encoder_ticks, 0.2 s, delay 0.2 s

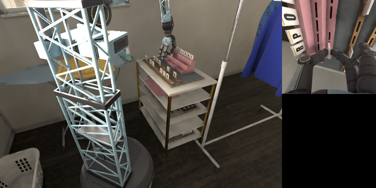R joints 20 64 13 86 -40 19 -117, 854 -163 141, 25 -8 -97, -71 66 -24, 1, tips 0 -13 176, 30 100 175, 0 12 178, -30 95 176. Torso joints 757. Base. Camera -605 -570 709, 73 37 -57, 43 -90 -4
2270,2779,2193,3025,1595,2267,716,1,0,-13,176,30,100,175,0,12,178,-30,95,176,757,0,0,2048

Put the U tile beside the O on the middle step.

2276,2822,2205,2930,1589,2280,699,1,0,-5,173,30,99,175,0,0,173,-30,95,176,758,0,0,2048
